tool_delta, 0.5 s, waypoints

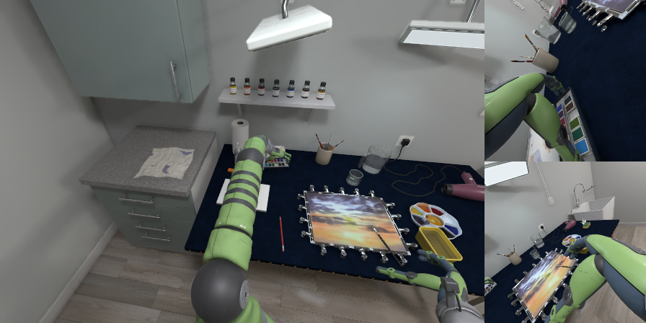R 427 556 245, -18 64 74, 97 -3 26, 118, tips 15 -28 141, 23 110 144, 6 110 144. L 203 816 970, 1 93 37, -100 5 -8, 118, tips 15 33 138, 23 -116 141, 6 -116 141. Camera 852, 0 64 77, 100 0 0

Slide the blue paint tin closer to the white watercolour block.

R500500500500500500500 L503500509500500500500t500500500i500499501m500500500
